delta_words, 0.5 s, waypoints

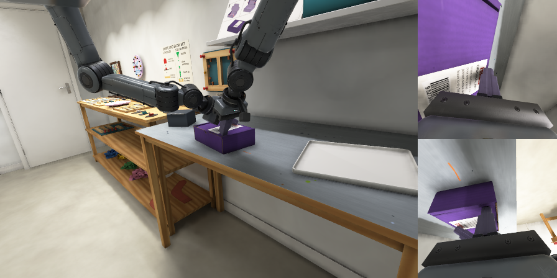R 31 206 710, -25 86 44, -87 0 -49, 0. L 78 204 822, 71 58 40, 51 -81 28, 0. Base. Camera 1083, -3 31 95, 100 9 0

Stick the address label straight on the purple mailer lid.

R down 6 near 1 tipaway 0 open 1 L left 57 down 5 near 32 tipaway 0 open 3 B500500500
